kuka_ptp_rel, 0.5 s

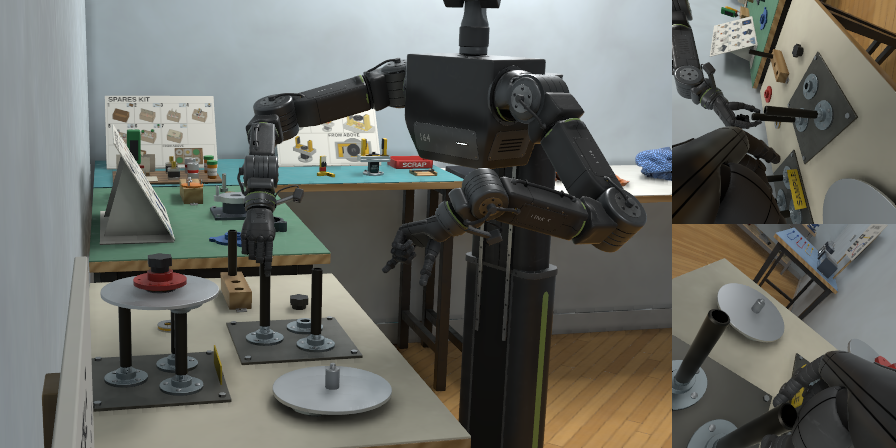R joints 74 29 -95 82 77 -39 1, 570 -28 154, 0 0 -100, 57 82 0, 14, tips 11 22 105, 18 58 106, 6 38 58, -8 34 52, -18 34 47. L joints 3 48 0 111 80 -67 -88, 481 285 201, 57 0 -82, 0 100 0, 61, tips 13 11 103, 13 -89 104, 5 -37 63, -8 -34 56, -18 -33 50. Torso joints 831. Base. Camera 1575 1510 649, -59 -78 -21, -80 60 2

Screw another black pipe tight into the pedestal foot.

R: PTP_REL {A1 0.01, A2 -0.02, A3 -0.01, A4 0.01, A5 -0.04, A6 -0.01, A7 0.05}
R: GRIP(0.0)
R: SET_thumb({thumb_x 3.4, thumb_y 13.9, thumb_z -1.4})
R: SET_index({index_x -0.8, index_y -14.5, index_z -2.5})
L: GRIP(61.3)
